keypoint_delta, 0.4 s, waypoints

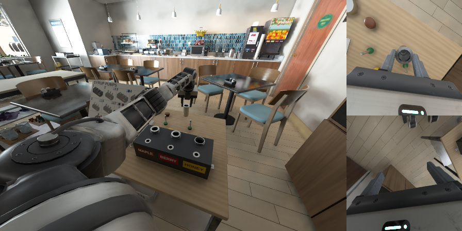R 373 32 -98, 0 100 0, -67 0 74, 110. L 85 340 664, 2 97 26, 100 1 -9, 43. Base. Head 48 32. Camera 477, 0 54 84, 100 0 0

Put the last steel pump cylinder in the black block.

R500500500 L516432358489501500509501498 B500500500 E499500
